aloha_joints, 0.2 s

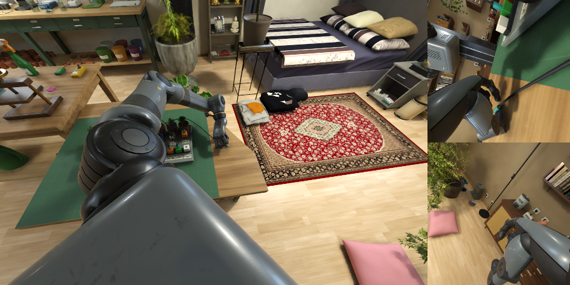R joints 134 94 -131 121 -90 106 -40, 391 -338 297, -1 0 -100, -20 -98 0, 28, tips 17 16 108, 27 77 109, 6 44 75, -13 40 67. L joints 54 64 -100 57 -28 88 -5, 455 299 5, 9 -55 -83, 90 40 -18, 9, tips 17 -29 107, 26 -65 109, 6 -44 74, -13 -41 66. Torso joints 620. Base. Head 43 54. Camera 103 50 624, 42 40 -81, 68 -73 0
[0.945, 1.115, -1.737, 1.002, -0.485, 1.534, -0.095, 0.09, 0.017, -0.029, 0.107, 0.026, -0.065, 0.109, 0.006, -0.044, 0.074, -0.013, -0.041, 0.066, 2.346, 1.639, -2.284, 2.120, -1.577, 1.845, -0.695, 0.29, 0.017, 0.016, 0.108, 0.027, 0.077, 0.109, 0.006, 0.044, 0.075, -0.013, 0.040, 0.067, 0.620, 0.000, 0.000, 0.000, 0.752, 0.951]

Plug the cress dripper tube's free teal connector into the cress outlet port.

[0.945, 1.104, -1.734, 1.004, -0.485, 1.527, -0.086, 0.10, 0.018, -0.028, 0.108, 0.026, -0.064, 0.109, 0.006, -0.044, 0.075, -0.013, -0.040, 0.066, 2.346, 1.637, -2.284, 2.119, -1.576, 1.845, -0.696, 0.29, 0.017, 0.016, 0.108, 0.026, 0.077, 0.108, 0.006, 0.044, 0.075, -0.013, 0.040, 0.067, 0.619, 0.000, 0.000, 0.000, 0.751, 0.951]
